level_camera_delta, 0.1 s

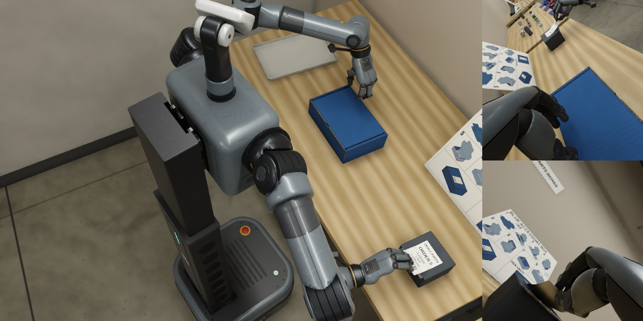R 405 1314 486, 86 50 11, 47 -86 21, 0, tips 16 43 122, 24 55 124, 6 55 125, -13 50 121. L 334 1249 1081, -8 98 18, -46 -20 87, 40, tips 17 -19 123, 26 -75 125, 6 -75 125, -13 -40 67. Base. Camera 2219, -4 84 54, 100 5 0

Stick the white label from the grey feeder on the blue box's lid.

R499462499500500500500t502507498i500495499m500496498r500501500 L500500500500500500499t500500500i500500500m500500500r500500500 B500500500
